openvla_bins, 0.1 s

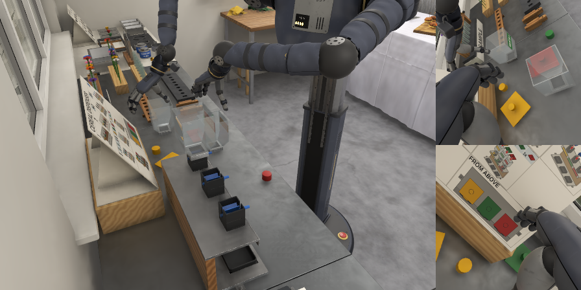R -266 -150 1335, 5 83 56, -83 35 -44, 96, tips 15 -25 115, 21 119 116, 4 120 117, -12 120 113, -28 117 92. L -13 -148 1142, 5 83 56, 55 44 -71, 96, tips 15 23 116, 21 -117 117, 4 -117 119, -12 -117 115, -28 -115 94. Base. Camera 819, -5 -83 -56

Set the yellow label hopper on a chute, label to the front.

128 128 128 128 128 128 255 128 128 128 128 128 128 128 128 128 128 128 128 128 128 128 131 132 148 128 126 127 255 128 128 128 128 128 128 128 128 128 128 128 128 128 128 128 128 128 128
